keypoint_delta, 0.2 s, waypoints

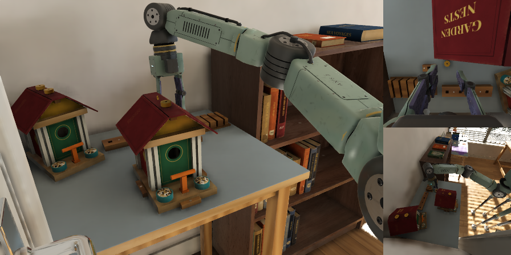R -70 286 792, 6 99 -11, -90 0 -44, 42. Base. Camera 432, -2 41 91, 100 4 0

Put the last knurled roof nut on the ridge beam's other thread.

R500530500500500501500500500 B500500500
